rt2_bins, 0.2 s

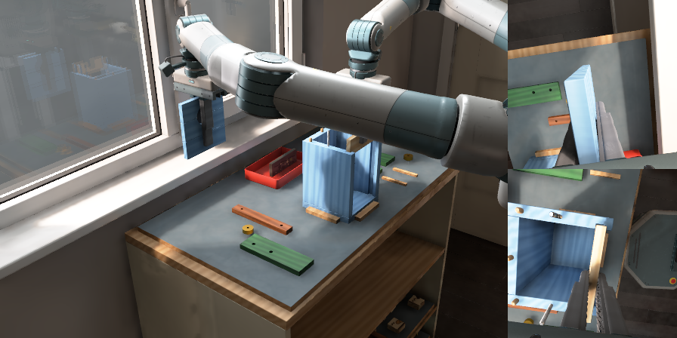R 499 -76 239, 0 0 -100, -99 10 0, 11. L 776 203 281, 0 0 -100, 99 -11 0, 11. Base. Camera -33 1121 816, 52 -72 -45, -82 -57 -4

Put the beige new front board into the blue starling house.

0 128 128 109 128 128 128 255 128 128 128 128 128 128 255 128 128 128
